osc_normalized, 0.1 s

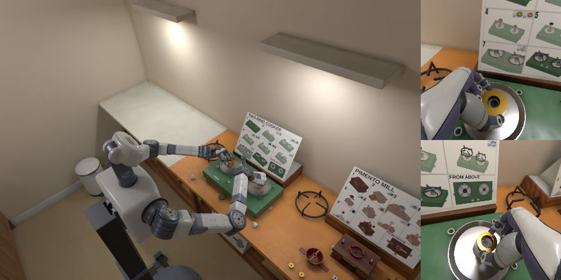R 722 -125 989, 21 26 -94, 77 -64 -1, 23, tips 15 20 124, 15 70 125, 6 45 63, -11 43 56, -22 42 51. L 719 132 988, 29 -52 -80, -86 -51 1, 34, tips 15 -12 124, 16 -77 125, 6 -45 62, -11 -43 56, -22 -42 51. Base. Camera -112 -878 2323, 43 62 -66, 76 -64 -11

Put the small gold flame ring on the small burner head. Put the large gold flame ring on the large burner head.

[0.000, 0.000, 0.000, 0.000, 0.000, 0.000, 0.84, 0.000, 0.000, 0.000, 0.000, 0.000, 0.000, 0.000, 0.000, 0.000, 0.000, 0.000, 0.000, 0.000, 0.000, 0.000, 0.000, 0.000, 0.000, 0.000, 0.000, 0.000, 0.62, 0.000, 0.000, 0.000, 0.000, 0.000, 0.000, 0.000, 0.000, 0.000, 0.000, 0.000, 0.000, 0.000, 0.000, 0.000, 0.000, 0.000, 0.000]
